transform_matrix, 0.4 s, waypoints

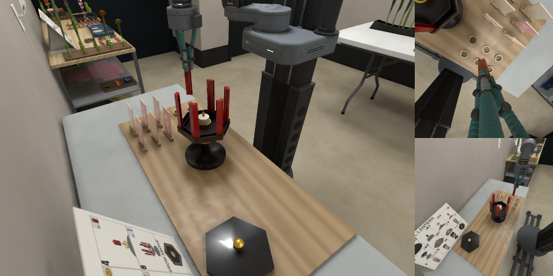R 442 -27 262, 0 0 -100, 98 -22 0, 11. Base. Camera 809 723 594, -39 -67 -63, -85 53 -3
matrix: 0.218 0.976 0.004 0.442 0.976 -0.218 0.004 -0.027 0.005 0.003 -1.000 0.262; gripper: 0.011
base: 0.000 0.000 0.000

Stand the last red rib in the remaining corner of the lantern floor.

matrix: -0.252 0.968 0.001 0.480 0.968 0.252 0.003 0.040 0.003 0.002 -1.000 0.289; gripper: 0.000
